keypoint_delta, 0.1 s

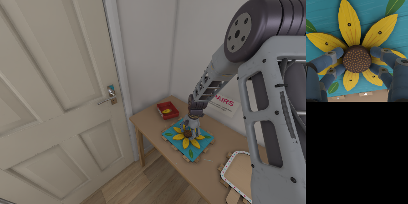R 225 597 462, 0 100 0, 50 0 -87, 48, tips 19 -32 146, 18 32 146, -18 32 146, -18 -32 147. Head 15 37. Camera 634, 0 60 80, 100 0 0

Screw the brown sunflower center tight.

R500500500472500479528500521t500498500i500502500m500503500r500498500
